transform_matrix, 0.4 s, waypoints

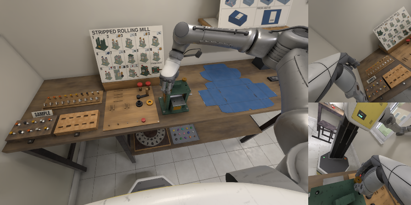R 539 -152 174, 0 0 -100, -74 67 -1, 15, tips 16 35 134, 26 68 135, 6 66 134, -11 44 68. L 435 516 446, 0 0 -100, -100 0 0, 104, tips 9 10 133, 25 -112 135, 6 -113 135, -11 -113 131. Base. Head -9 51. Camera 131 -11 603, 61 -10 -78, -16 -99 0
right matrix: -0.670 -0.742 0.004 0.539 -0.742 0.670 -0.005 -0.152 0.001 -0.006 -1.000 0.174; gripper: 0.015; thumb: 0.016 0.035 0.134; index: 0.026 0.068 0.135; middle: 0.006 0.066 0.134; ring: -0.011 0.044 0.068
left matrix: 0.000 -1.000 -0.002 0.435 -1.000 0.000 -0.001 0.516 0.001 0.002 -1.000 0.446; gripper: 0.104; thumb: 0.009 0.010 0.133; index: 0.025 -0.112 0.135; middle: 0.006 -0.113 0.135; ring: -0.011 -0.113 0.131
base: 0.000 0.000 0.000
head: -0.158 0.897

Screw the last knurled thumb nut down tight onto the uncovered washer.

right matrix: -0.997 0.077 -0.002 0.537 0.077 0.997 -0.005 -0.154 0.001 -0.005 -1.000 0.175; gripper: 0.000; thumb: 0.019 0.067 0.120; index: 0.023 0.051 0.129; middle: 0.005 0.052 0.128; ring: -0.011 0.045 0.064
left matrix: 0.000 -1.000 -0.001 0.435 -1.000 0.000 -0.001 0.516 0.001 0.001 -1.000 0.445
head: -0.152 0.894
